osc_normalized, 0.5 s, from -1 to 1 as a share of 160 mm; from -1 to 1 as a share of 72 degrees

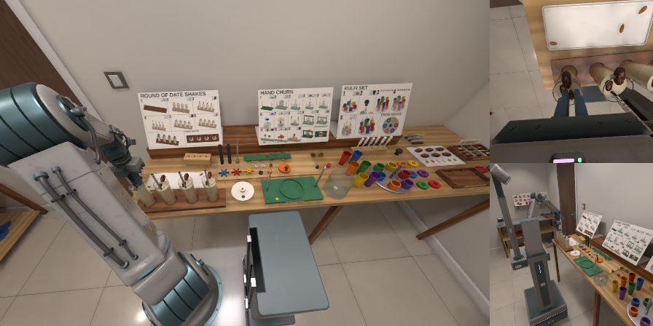R 327 -389 171, 0 7 -100, -100 0 0, 10. Base. Head -95 47. Camera -83 70 736, -6 -69 -73, -100 8 0

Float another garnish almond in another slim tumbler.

[-0.002, -0.010, 0.044, 0.000, 0.000, 0.000, 0.74, 0.000, 0.000, 0.000, 0.000, 0.000]
